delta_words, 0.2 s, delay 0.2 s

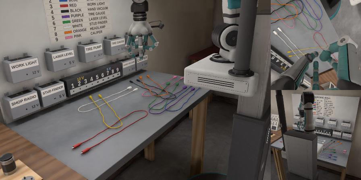R 16 227 1040, 0 100 1, -63 1 -78, 33, tips 0 0 147, 26 -8 108, 22 30 147, -21 29 146, -26 -9 108. Base. Camera 526, -2 36 93, 100 5 0

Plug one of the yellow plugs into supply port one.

R left 57 down 25 away 34 tipaway 8 ccw 10 close 1i500500500m500499500r500499500l500500500 B500500500
